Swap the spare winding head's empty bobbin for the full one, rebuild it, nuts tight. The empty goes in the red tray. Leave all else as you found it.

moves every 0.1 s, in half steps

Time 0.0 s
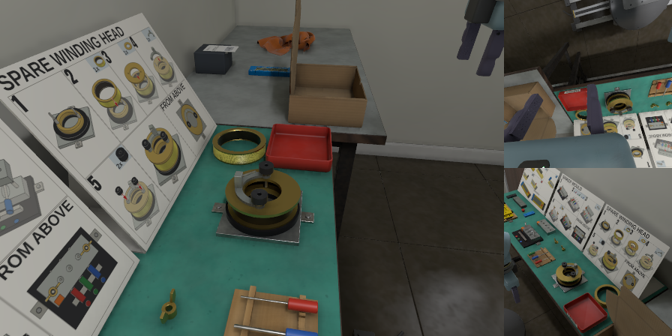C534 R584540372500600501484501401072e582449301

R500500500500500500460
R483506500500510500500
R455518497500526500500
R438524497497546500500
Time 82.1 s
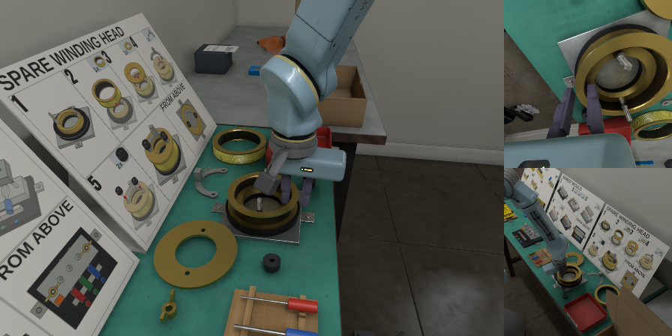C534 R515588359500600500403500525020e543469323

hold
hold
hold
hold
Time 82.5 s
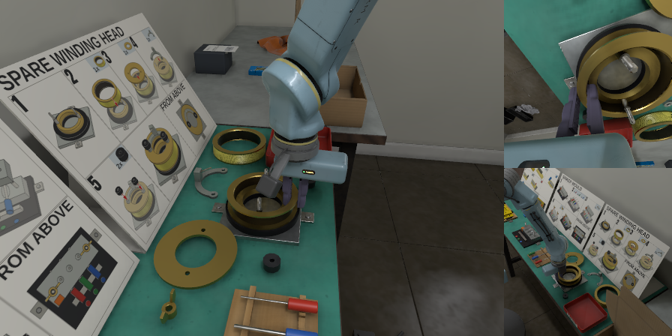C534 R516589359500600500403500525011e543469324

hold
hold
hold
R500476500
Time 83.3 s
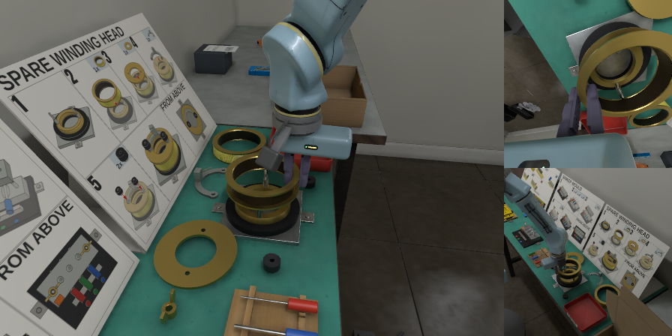C534 R516577359500600500403500525010e548463318

R525466560500522500500e521500513
R532486581500534500500
R536496591500542500500
R536500596500544500500
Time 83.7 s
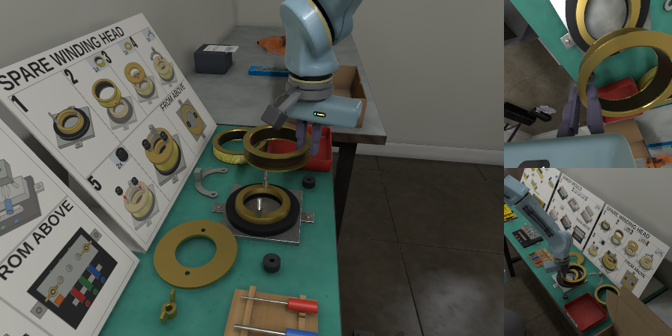C534 R523572375500600500412500548010e551465323

R536502599500544500500
R535506598501544501500
R532514592501542501500
R523536575500534500500
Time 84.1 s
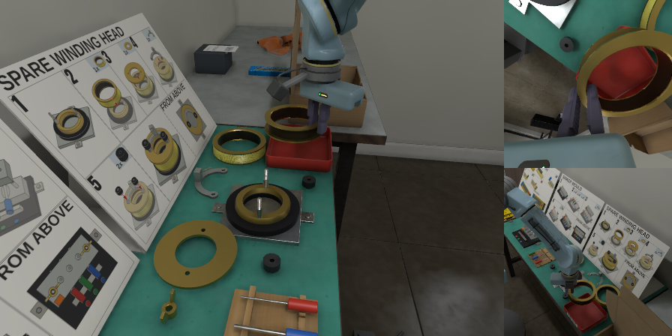C534 R531574396500600500433500574010e551474334

R515556552500526500500
R508548526
R503524506503504500500
R499506499
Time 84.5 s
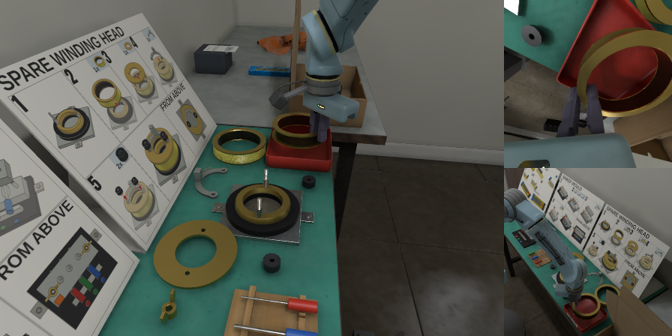C534 R533583403500600500442500582010e549481341

hold
hold
hold
R503502497
R506508497
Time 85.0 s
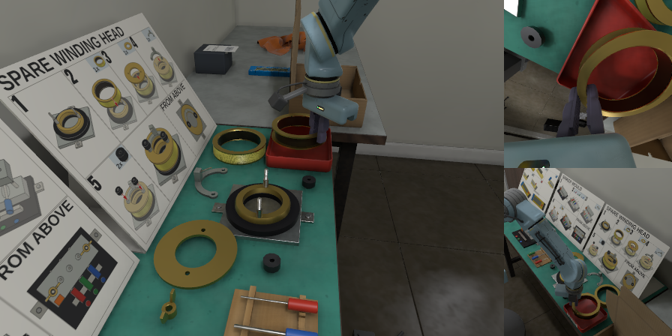C534 R533583403500600500442500581010e549481341

R504518499e508508511
R500528500
R500530500
R500530500
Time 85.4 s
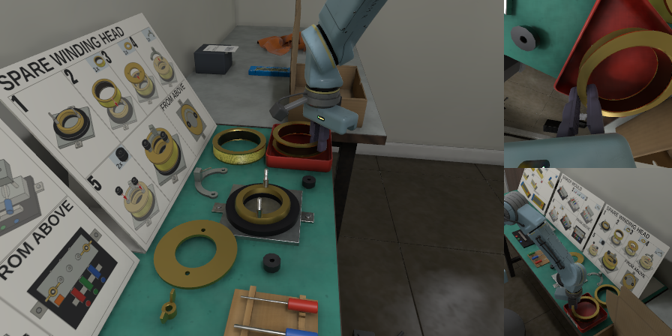C534 R534589403500600500442500581010e550484343

R500524500
R500518500
R500508500
hold
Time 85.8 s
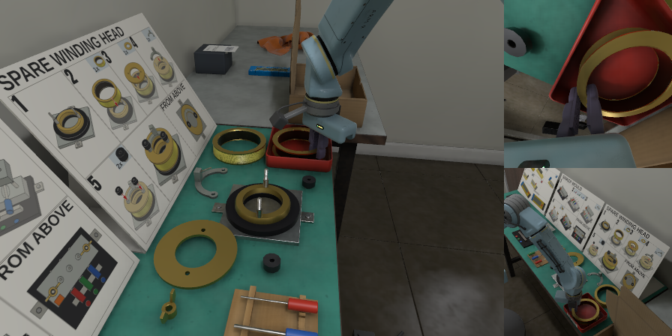C534 R534593403499600501442499581010e550486345

hold
R501504499499500499510
R501504499499500499508
hold
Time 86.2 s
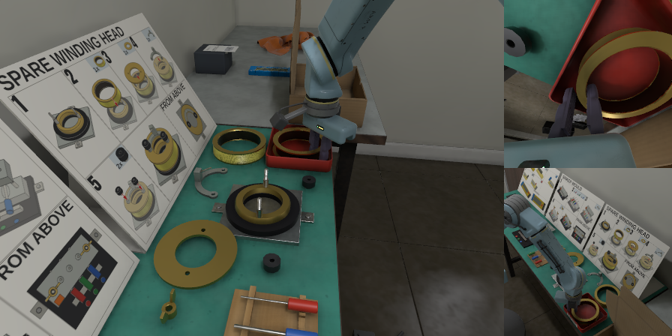C534 R534593403500600500442499581019e550486345

hold
R499496501
R496490504
R496476504
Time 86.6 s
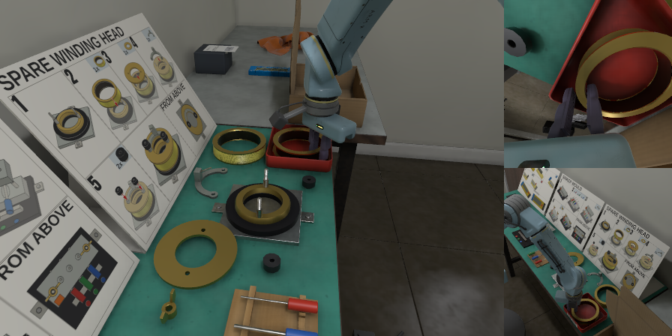C534 R533592403500600500442500581019e549486345

R500458503
R483454500500504500500
R450462501500512500500
R422478501500518500500
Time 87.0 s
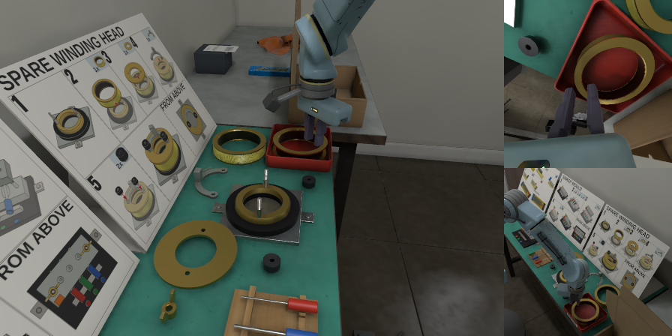C534 R528583403500600500445500584019e547483341

R408492501500522500500
R405500501500524500500
R402502501500524500500
R409506502500522500500
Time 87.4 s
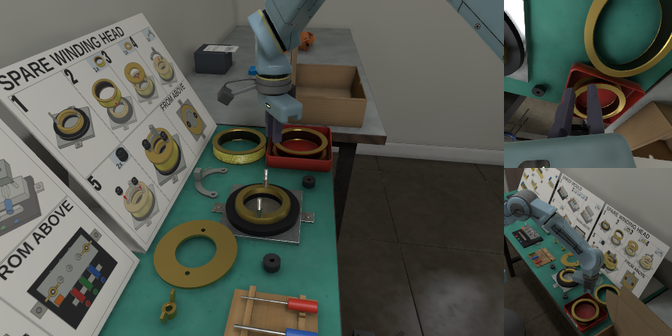C534 R507582404500600500461500592019e534489339

R426518502500518500500
R450522501500510500500
R477516500500504500500
R497506500
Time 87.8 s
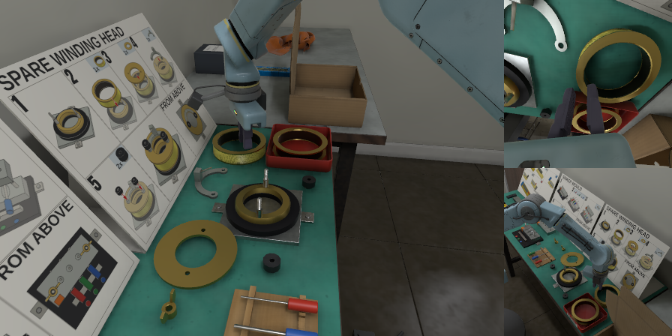C534 R496586404500600500469500595019e527496339

hold
hold
hold
R501512499
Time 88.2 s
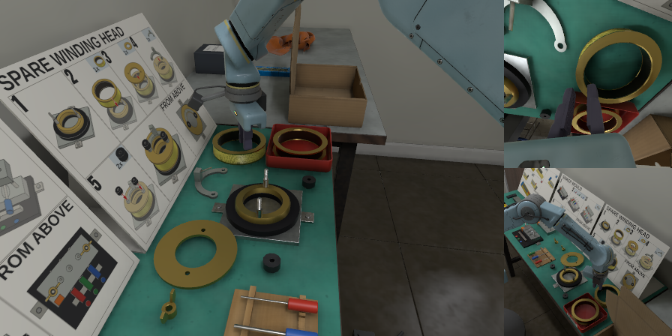C534 R496586404500600500469500595019e527496339

R503526497
R503532497
R501526499e504510510
R501520496
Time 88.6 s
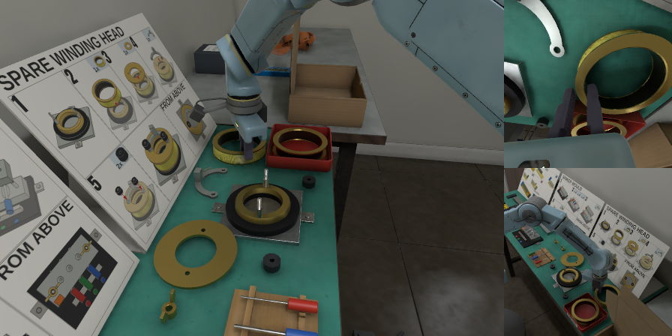C534 R497592404500600500469500595019e527498341

R503512494
hold
hold
R500500500500500500481
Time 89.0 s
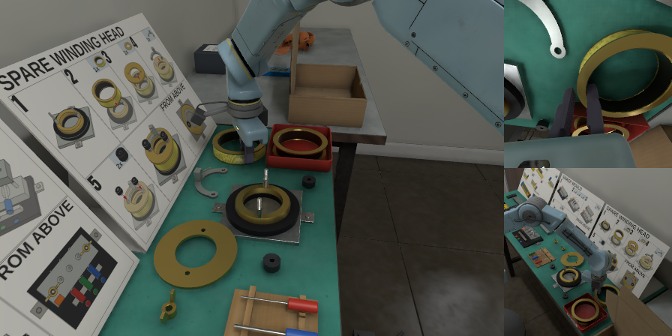C534 R497593403500600500469500595019e527498341

hold
hold
hold
hold
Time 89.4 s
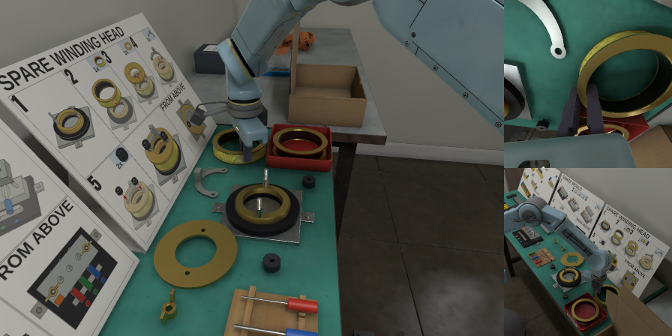C534 R497593403500600500469500595011e527498341

hold
hold
hold
R500482500
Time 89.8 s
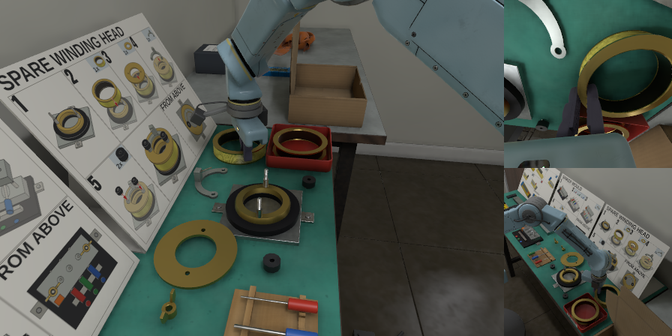C534 R497593403500600500469500595010e527498341

R501460501
R500444500
R501436496500498500500
R511430477500484500500
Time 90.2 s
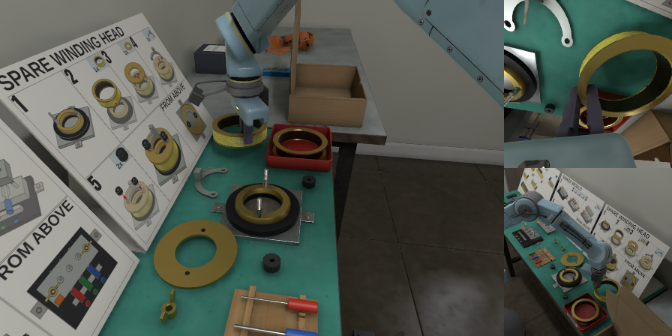C534 R497581402500600500467500595010e528493338

R524430456501466501500
R536452428501450501500
R543478410500442500500
R545492403499436499500
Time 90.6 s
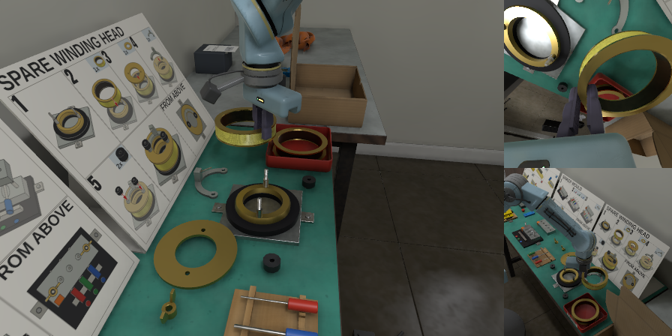C534 R505572385500600500434499575010e537476328

R545498403499434499500
R542500403500434500500
R539500406500436500500
R532508421500450500500
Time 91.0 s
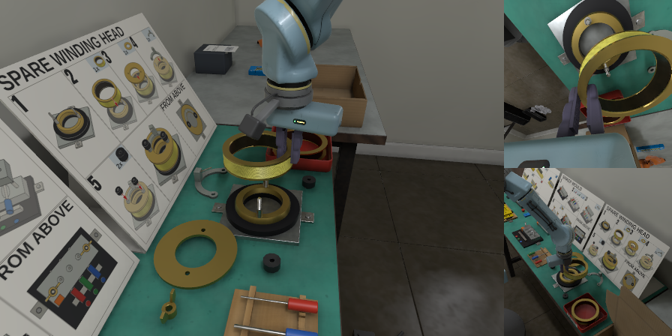C534 R514573364500600500406500534010e546464318

R520518441499468501500e521484487
R510514468499486501500e510494499
R503504492e503500500
R499500499500500500500e500502500
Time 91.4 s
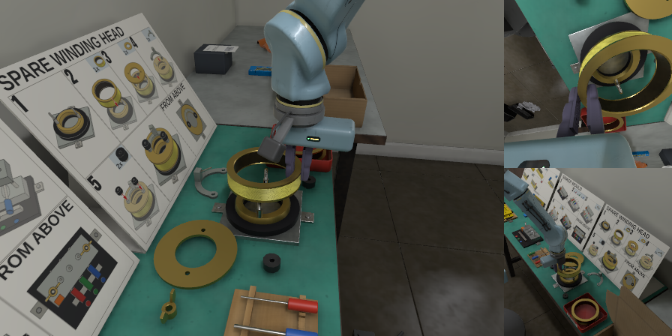C534 R516575358500600500403500525010e549462316

Re501502501
hold
hold
R500502500
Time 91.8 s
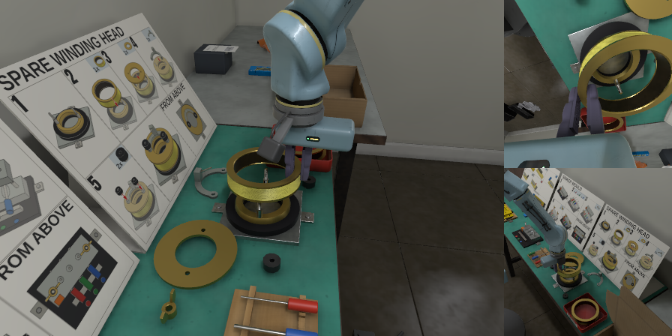C534 R516575358500600500403500525010e549462317

R499506499
R499518499
R499528501
R500532503
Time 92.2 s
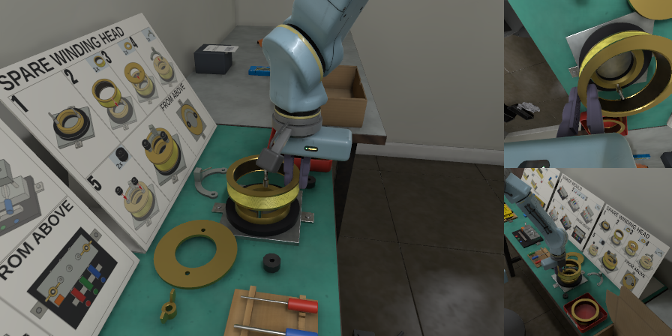C534 R516580359500600500403500525010e547464319

R500532500
R501534499
R500532500
R500526500
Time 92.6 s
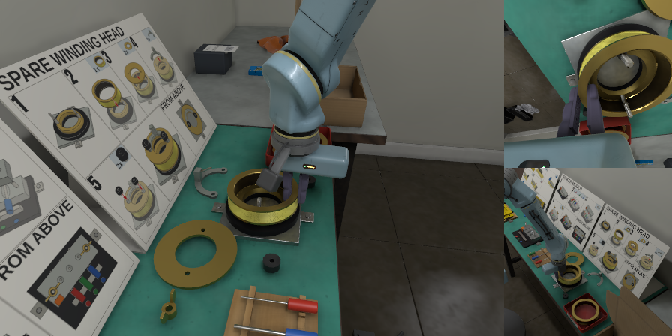C534 R516587358500600500403500525010e544468323

R500516500
R500508500
hold
hold
hold
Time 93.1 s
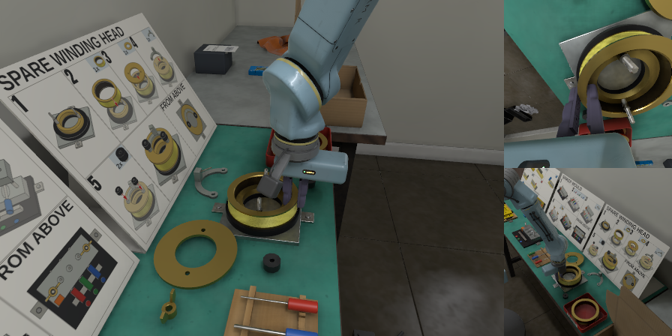C534 R516589358499600501403499525010e543469323

R500502500499500499510
R500502500499500499508
hold
hold
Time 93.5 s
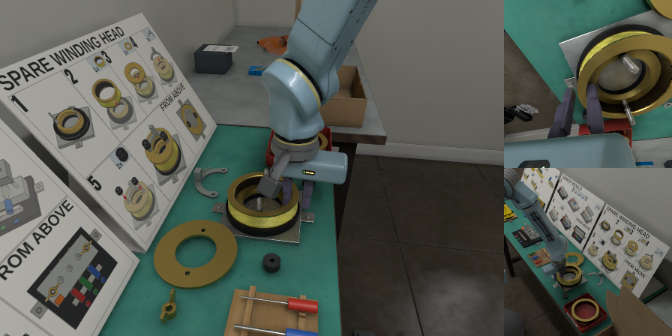C534 R516589358500600500403500525019e543469324

R499496501
R496490501
R496478501
R497468500
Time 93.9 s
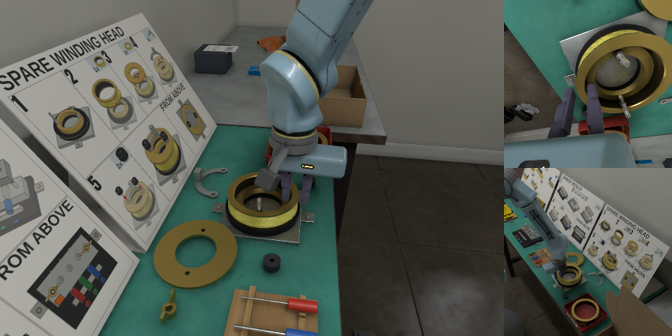C534 R515586359500600500403500525019e544468322

R487458496500484500520
R468450487500456500500
R446458477500432500500
R430476471500412500500
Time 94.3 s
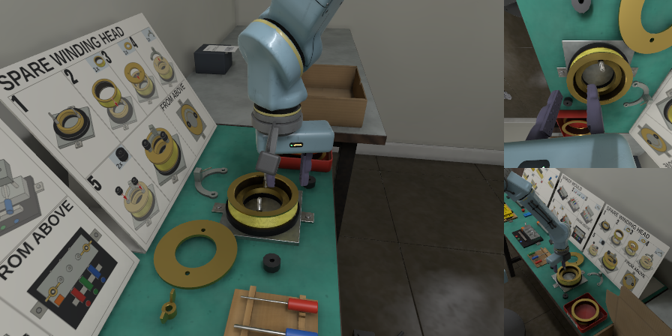C534 R506576355500600500401500486039e546464318

R422492470500404500500
R422500470500402500500e483518517
R425502470499402501500
R429504474499402501500
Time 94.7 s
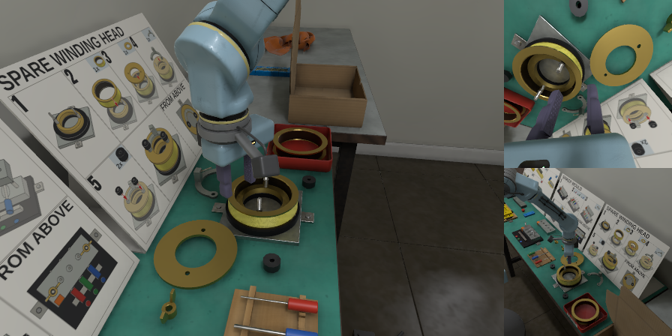C534 R489576349500600500438500422039e542468321

R438516477501410499500
R452538483504424496500
R469556491507448496500
R487564498507476496500
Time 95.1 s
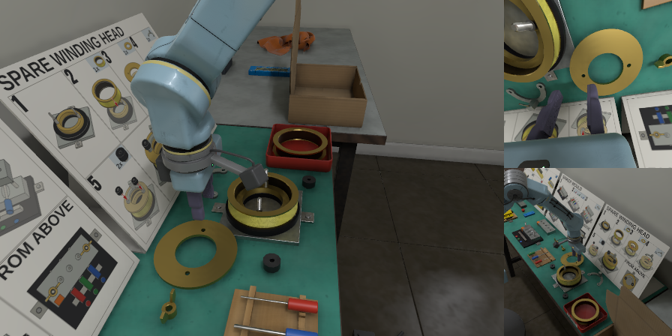C534 R480585346503600504483504402039e533475324

R499552499507494496500
R500524500
hold
R501498501
R501500501500502500500
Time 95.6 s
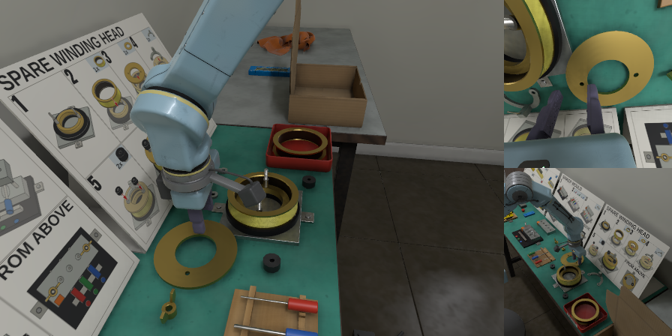C534 R480590346504600506484507402039e529478324

R500504500
R499512499
R499516499
R500518500
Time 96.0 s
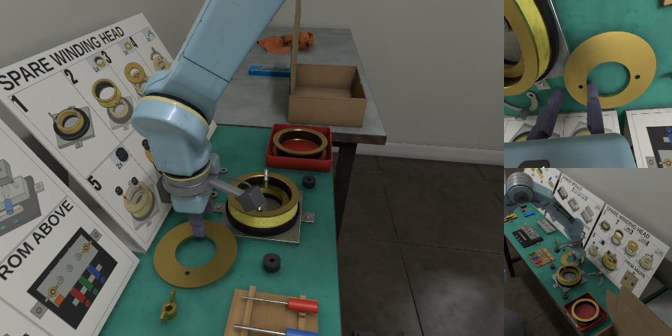C534 R480592346504600506483507402039e528479325

R501516501
R501512504
R500506506
hold
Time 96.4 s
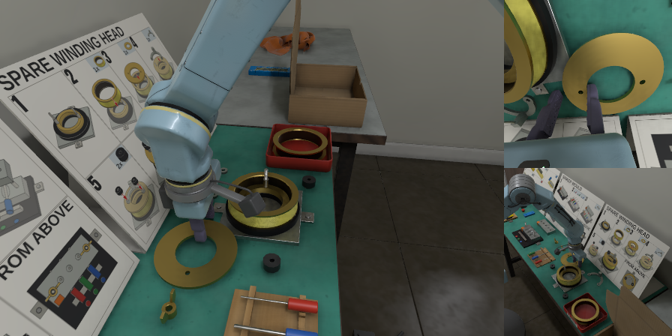C534 R480595346504600506483507402039e527481325

hold
R501500501500500500461
hold
hold
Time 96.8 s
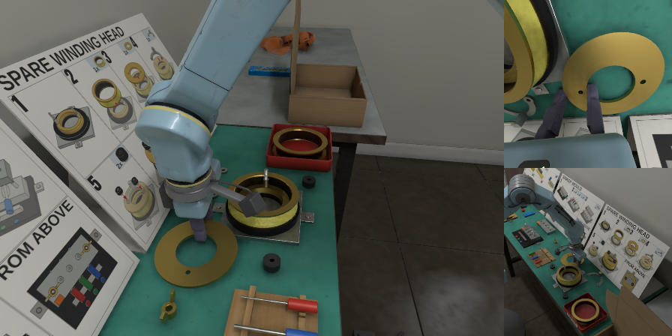C534 R480595346504600506483507402031e527481326

hold
hold
hold
hold
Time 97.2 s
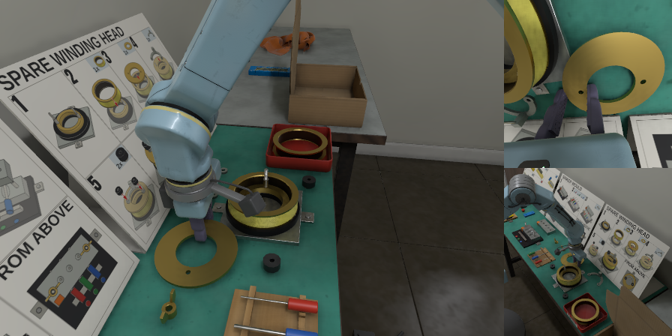C534 R480595346504600506483507402030e527481326

hold
R500478500
R500454500499500501500
R499434499496500504500
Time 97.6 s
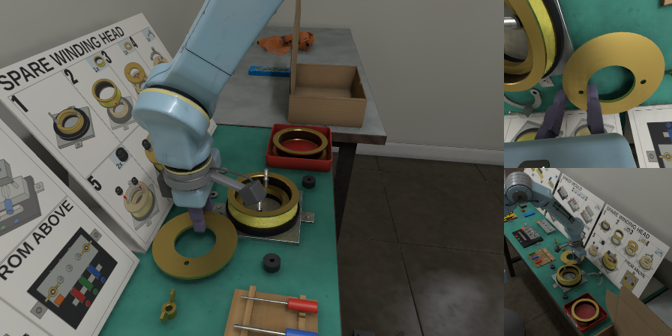C534 R480589346503600506483506402030e529478325

R503430500491500506500
R518432516491500506500e558470510
R539442534493500504500
R558464553
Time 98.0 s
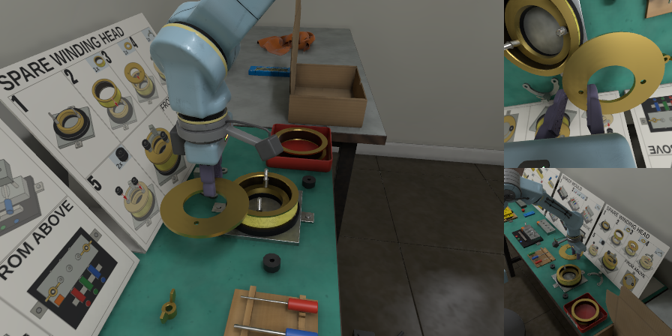C534 R486575352500600501483501401030e541471326

R567488560
R572498564
R573500566497502500500
R558510553
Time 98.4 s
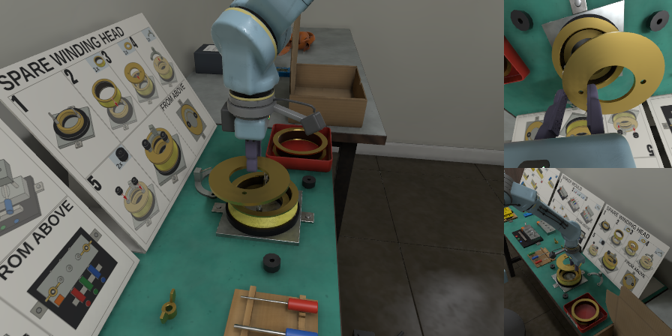C534 R502575365500600500482500402030e552470331

R542518537
R521514519
hold
hold
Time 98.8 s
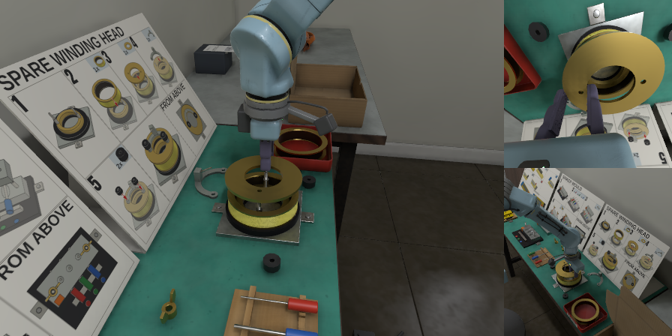C534 R506578369500600500482500402030e554472334

hold
hold
R500504500
R501510499
R501516499
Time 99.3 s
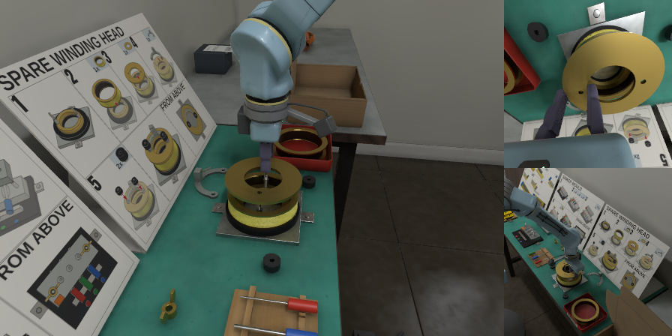C534 R506579369500600500482500402030e554472334

R500516500
R500518500
R500518500
R500516500
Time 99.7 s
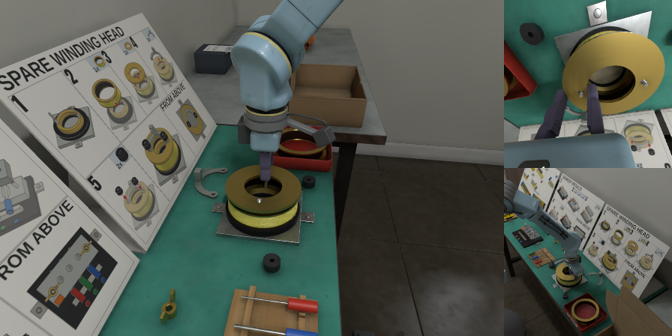C534 R506584369500600500482500402030e553474336

R500514500
hold
hold
R501504499500500500510
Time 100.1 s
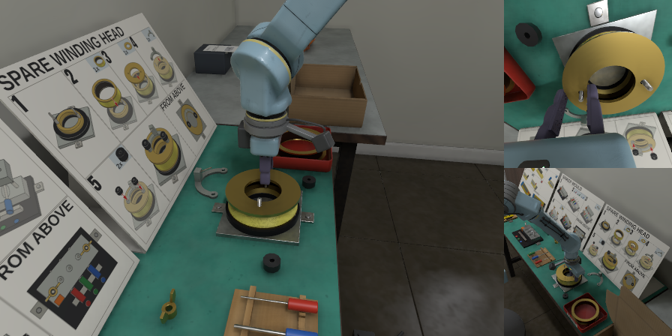C534 R506585369500600500482500402030e552475336

R501504499500500500507
hold
hold
hold
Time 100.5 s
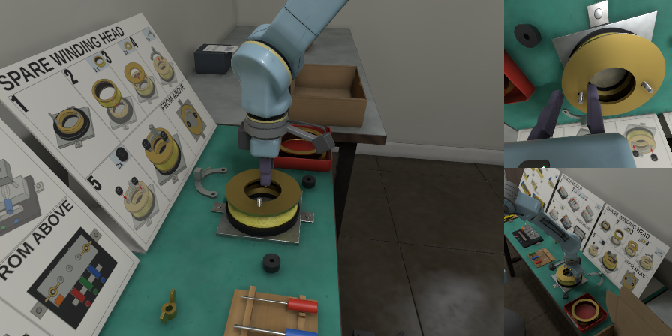C534 R506586369500600500482500402038e552476337

R499494499
R499484496
R499470496
R494462500500500500485
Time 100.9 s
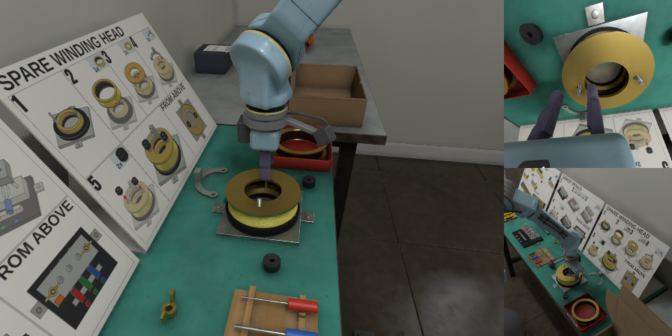C534 R506581368500600500482500402037e553473335

R469464514
R439472526e477518511
R418486536
R411498540
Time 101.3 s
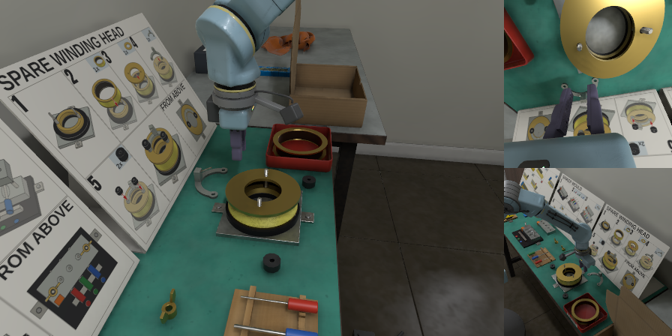C534 R492576375500600500482500402023e548477336

R409510539500498500500
R412520536
R435538528
R459552518
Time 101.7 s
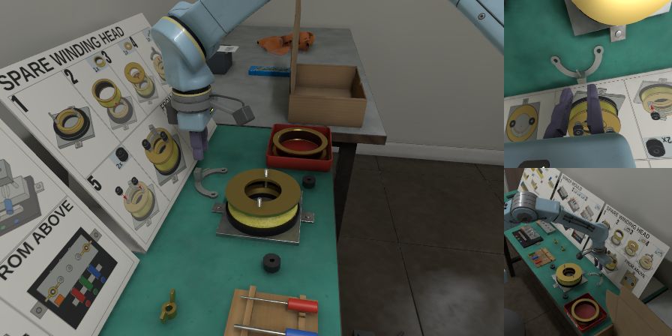C534 R475582382500600499483499401023e535490341

R480540511
R494518503
R501502501501500501500
R500502500
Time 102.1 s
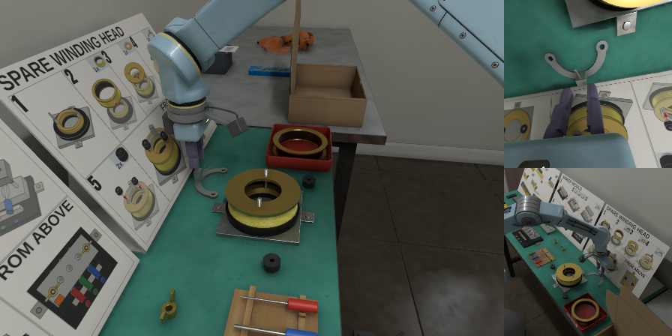C534 R474586383500600500483500401023e532495342

hold
hold
R500516500
R500532500
R500538500
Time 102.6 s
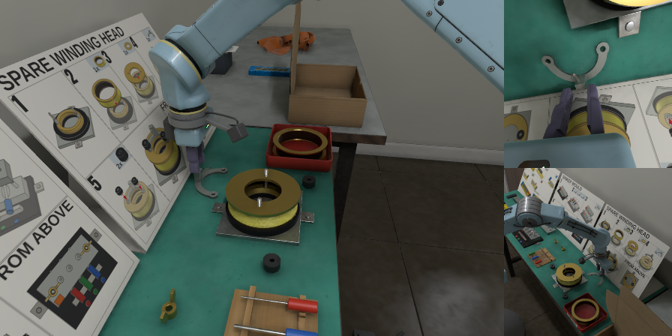C534 R474589383500600500483500401023e531497343

R500534500
R500524503
R500512506
R501504504
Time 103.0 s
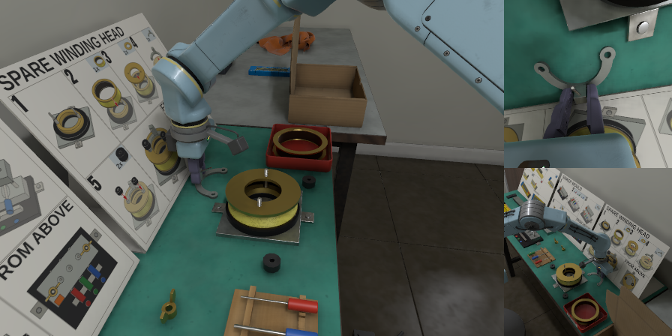C534 R474595383500600500483500401023e530500344

hold
hold
R500500500500500500477
hold
